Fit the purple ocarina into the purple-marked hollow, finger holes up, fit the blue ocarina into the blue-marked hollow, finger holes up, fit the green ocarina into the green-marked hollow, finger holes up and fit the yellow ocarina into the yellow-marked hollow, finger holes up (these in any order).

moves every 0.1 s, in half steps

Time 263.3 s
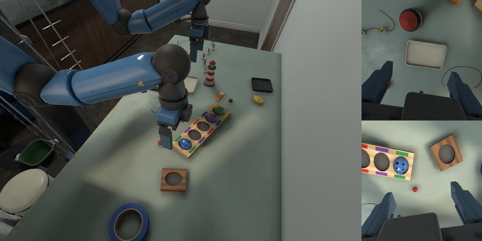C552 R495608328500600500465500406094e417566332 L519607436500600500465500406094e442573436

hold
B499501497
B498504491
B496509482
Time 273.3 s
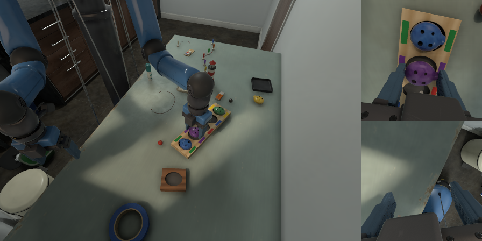C552 R404627317500600500401500483094e370585387 L514640351500600500426500567054e473593419

L502518501
L500520500
L500516500
L500510500
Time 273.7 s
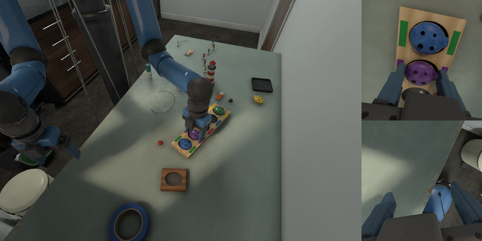C552 R405627317500600500401500483094e370585387 L514644351500600500426500567054e473593419

L500504500
hold
hold
L499502502500500500515
hold
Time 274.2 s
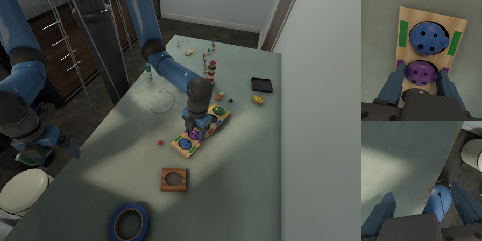C552 R404627317500600500401500483094e370585387 L514644351500600500426500567054e473593419

hold
hold
hold
L500500500
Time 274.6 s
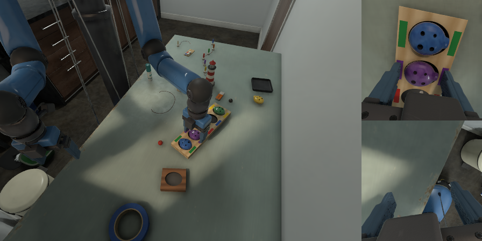C552 R404627317500600500401500483094e370585387 L514645351500600500426500567069e473593419

hold
hold
L500486500
L498470499
L489458488
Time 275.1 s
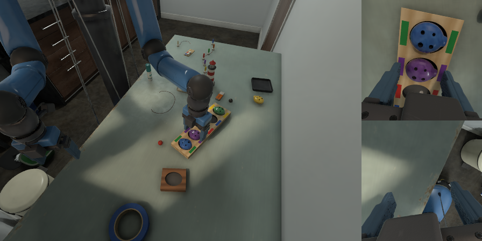C552 R405627317500600500401500483094e370585387 L514642351500600500426500567069e473593419

L478454475
L467468463
L460490455
L466506464
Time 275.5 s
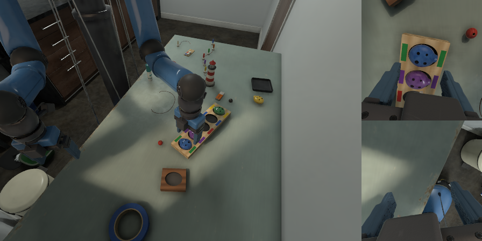C552 R404627317500600500401500483094e370585387 L506636342500600500426500567069e472591414

L480510476
L491508489
L498502499
hold
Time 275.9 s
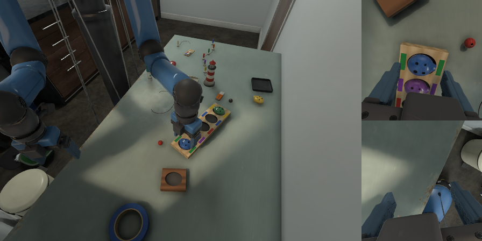C552 R405627317500600500401500483094e370585387 L505637340500600500426500567069e471590412

hold
L500510500
L499520502
L499526502
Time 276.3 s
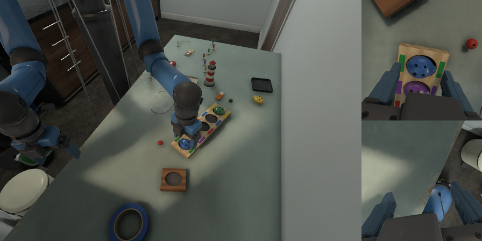C552 R404627317500600500401500483094e370585387 L505639341500600500426500567069e471591412

L500526500
L500520500
L499514502
L500508500
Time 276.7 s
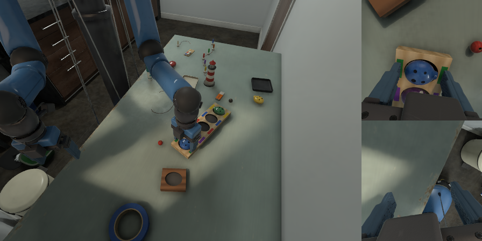C552 R405627317500600500401500483094e370585387 L505644341500600500426500567069e471591413

L500502500
hold
hold
L500500500500500500480
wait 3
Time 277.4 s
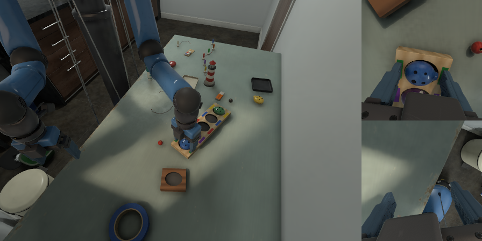C552 R404627317500600500401500483094e370585387 L505644340500600500426500567067e471591413

hold
hold
L501496503
L501482503
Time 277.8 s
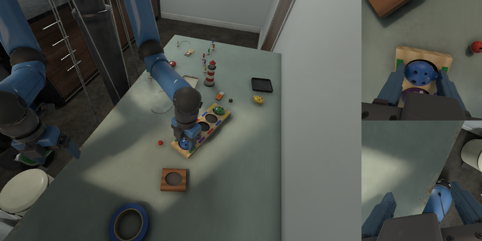C552 R405627317500600500401500483094e370585387 L505644341500600500426500567054e471591413

L504466505
L520454521
L538454543
L554472562
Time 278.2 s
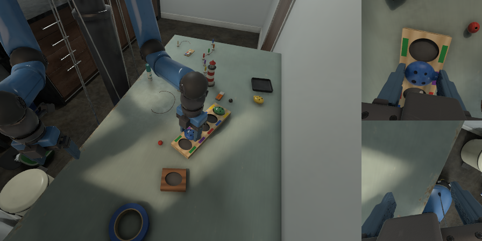C552 R404627317500600500401500483094e370585387 L511635347500600500426500567054e472592415

L565490574
L569498579
L569500579
L564506573
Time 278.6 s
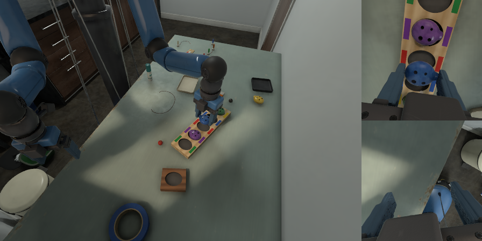C552 R405627317500600500401500483094e370585387 L524634362500600500426500567054e476594423

L558510564
L540520545
L520526524
L506518509
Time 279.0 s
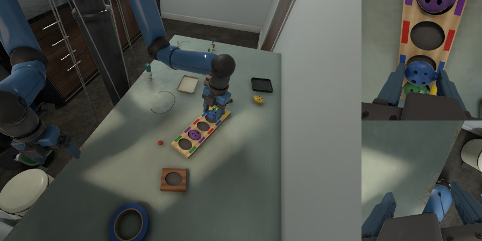C552 R405627317500600500401500483094e370585387 L534638373500600500426500567054e477595427

hold
hold
L500498500
L500500500
L500506500
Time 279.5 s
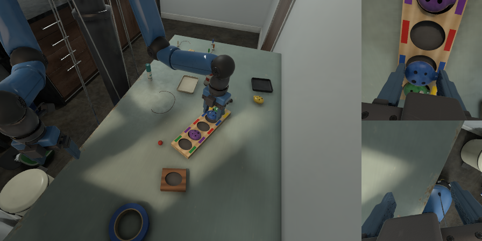C552 R404627317500600500401500483094e370585387 L534639373500600500426500567054e477595428

L500514500
L500518500
L500518500
L500516500
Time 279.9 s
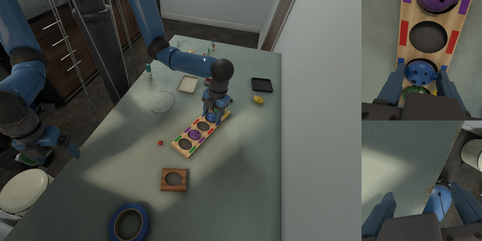C552 R405627317500600500401500483094e370585387 L534643373500600500426500567054e477595428

L500512500
hold
hold
L500500500500498500515
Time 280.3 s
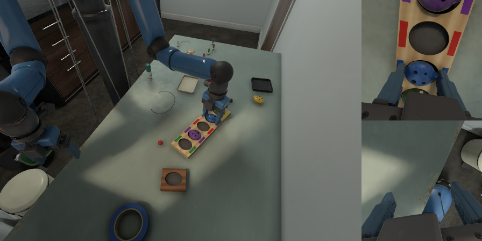C552 R404627317500600500401500483094e370585387 L534644373500600500426500567054e477595428

hold
hold
hold
hold
hold
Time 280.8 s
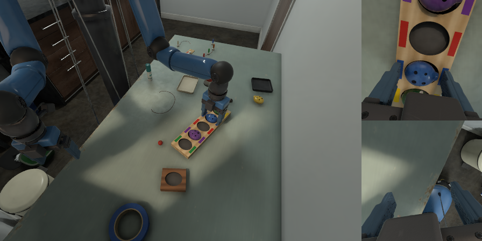C552 R405627317500600500401500483094e370585387 L534645373500600500425500567069e477595428

L499486502
L502472504
L511460512
L522454525
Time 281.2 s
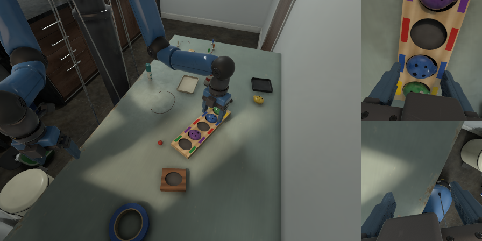C552 R404627317500600500401500483094e370585387 L534641373500600500425500567069e477595428

L533468537
L539490546
L531506539
L520512524
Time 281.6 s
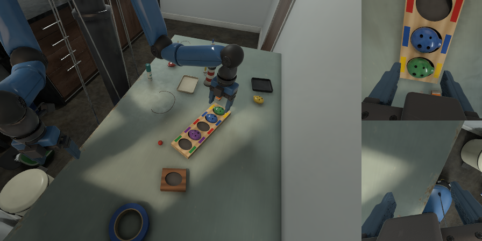C552 R404627317500600500401500483094e370585387 L542635382500600500425500566069e480594430

L509508511
hold
hold
hold
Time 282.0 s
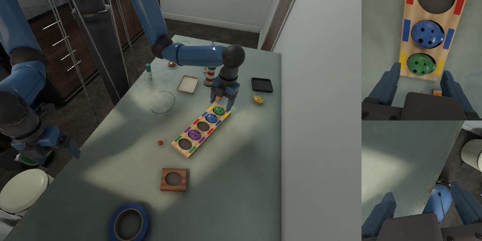C552 R404627317500600500401500483094e370585387 L543637384500600500425500567069e481594430

L500510500
L500522500500502500500
L500526500
L500526500
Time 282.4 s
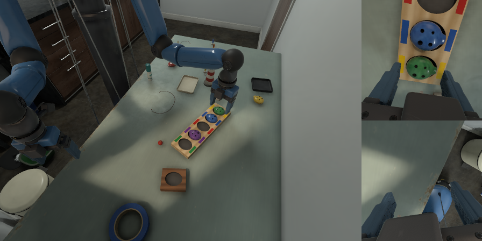C552 R405627317500600500401500483094e370585387 L543640384500600500426500567069e480595431

L500522500
L499514502
L500506500
hold
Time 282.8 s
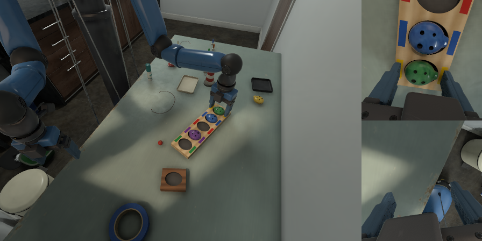C552 R404627317500600500401500483094e370585387 L543644384500600500426500567069e480595431

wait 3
L500500500500500500480
hold
hold
L499498502
hold
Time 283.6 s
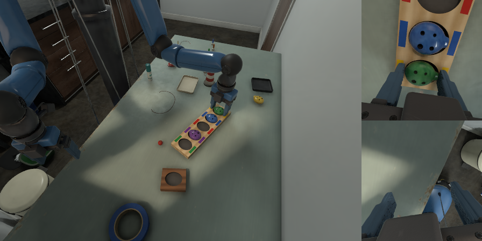C552 R405627317500600500401500483094e370585387 L543644384500600500426500567055e480595431

hold
L500490500
L498472499
L489458485
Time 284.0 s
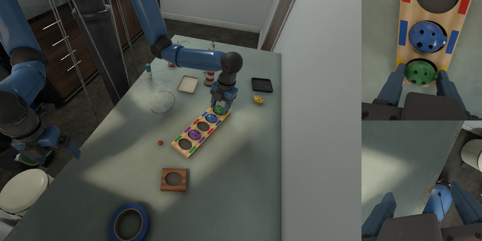C552 R405627317500600500401500483094e370585387 L543643384500600500426500567054e480595431

L469452464
L449462443
L435482426
L429496419
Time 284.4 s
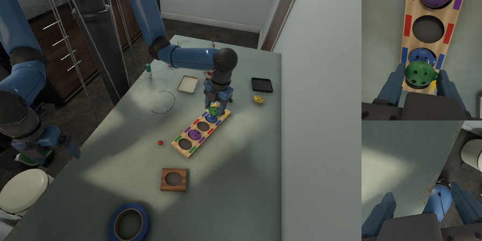C552 R405627317500600500401500483094e370585387 L535634374501600500426500567054e478594426

L428500418
L429500419
L429500419
L431502421
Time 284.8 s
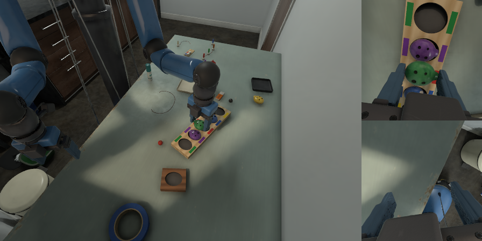C552 R405627317500600500401500483094e370585387 L517634354500600500426500567054e474593419

L435506426
L448514442
L469524464
L486522485
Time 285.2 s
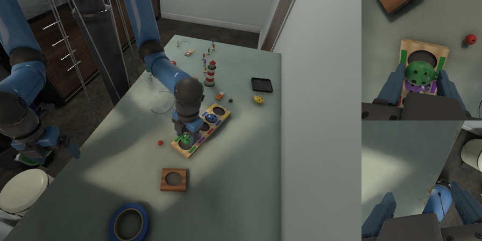C552 R404627317500600500401500483094e370585387 L505638341500600501426500567054e471591412

L495510497
hold
hold
hold
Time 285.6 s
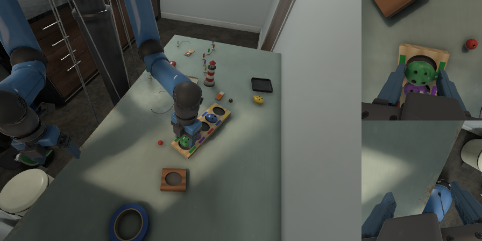C552 R405627317500600500401500483094e370585387 L505639340500600500426500567054e471591412

L500508500
L500516500
L500520500
L500518500
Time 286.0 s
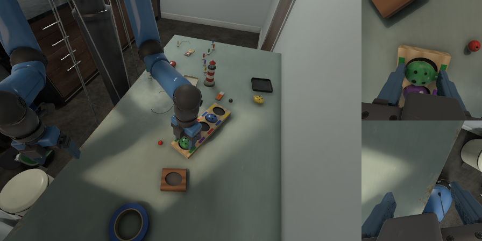C552 R404627317500600500401500483094e370585387 L505642340500600500426500567054e471591412

L499514502
L499510502
L500506500
hold
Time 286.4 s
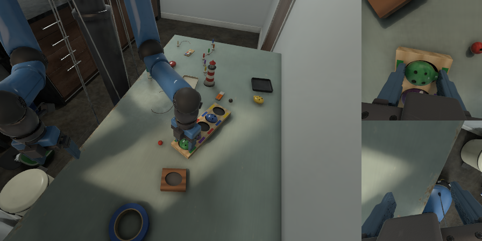C552 R404627317500600500401500483094e370585387 L504644340500600500426500567054e471591413

hold
hold
L500502500500500500515
hold
hold
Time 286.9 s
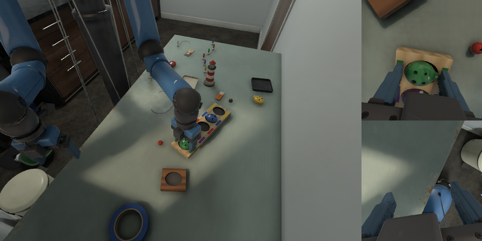C552 R404627317500600500401500483094e370585387 L504644340500600500426500567061e471591413

hold
hold
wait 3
L502482501
L503462502500502500500
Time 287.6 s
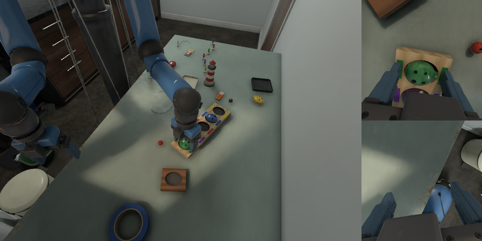C552 R404627317500600500401500483094e370585387 L505643340500600500426500567069e471591413

L516444511500504500500
L533436526500506500500
L556452542500508500500
L574476554500510500500
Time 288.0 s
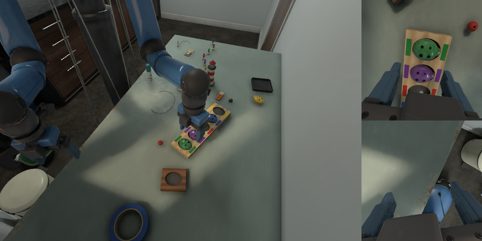C552 R404627317500600500401500483094e370585387 L512631346500600500429501570069e474591414

L583492563502510501500
L586498562502508501500
L584500561500508500500
L583500563501508498500
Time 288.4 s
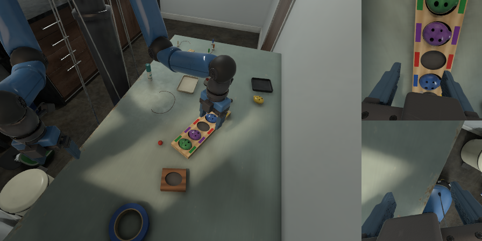C552 R405627317500600500401500483094e370585387 L531630359499600500434500575069e481590418

L585500564501508498500
L586498562500508500500
L584498561500508500500
L584500561501508498500
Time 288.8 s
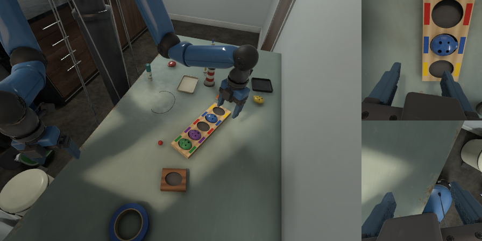C552 R404627317500600500401500483094e370585387 L550630373499600500439500579069e490588422

L584500561499508497500
L584498561499508497500
L583498563500508500500
L586498562500510500500
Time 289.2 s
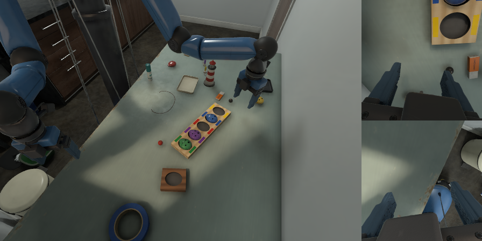C552 R404627317500600500401500483094e370585387 L569630386499600500444500583069e501583425

L584500561501510498500
L584500561501508498500
L578508556501508498500
L568518549499506497500
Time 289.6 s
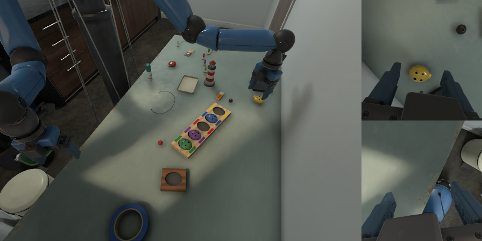C552 R405627317500600500401500483094e370585387 L588631399499600500451500587069e514574428

L545526534498504499500
L520528516500504500500
L507518505
hold
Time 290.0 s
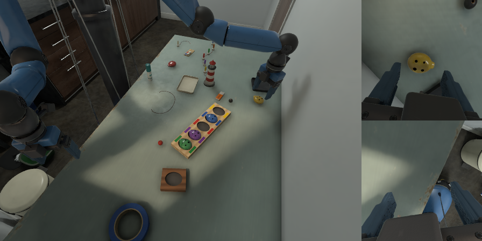C552 R405627317500600500401500483094e370585387 L594637404499600500453500588069e520568429

hold
hold
hold
L500500500
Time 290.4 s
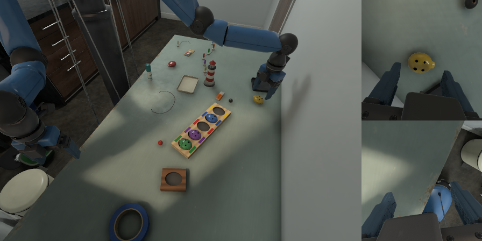C552 R404627317500600500401500483094e370585387 L595637404500600500453500588069e519569429

L500512500
L500530500
L500538500
L500534500
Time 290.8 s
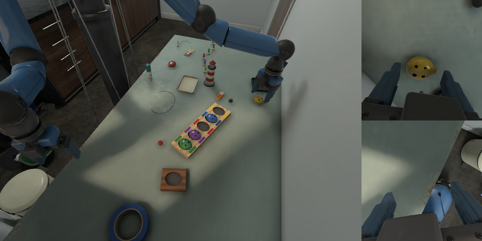C552 R404627317500600500401500483094e370585387 L595643404499600500453500588069e521567429

L500526500
L500516500
L499510502
hold
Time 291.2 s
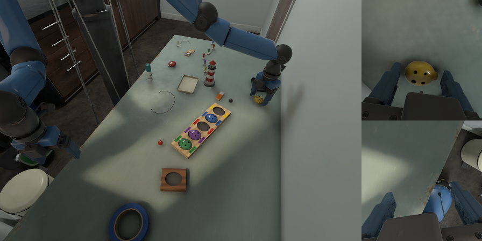C552 R405627317500600500401500483094e370585387 L595647404499600500453500588069e522565428

hold
hold
L500500500500500500480
hold
L500498500
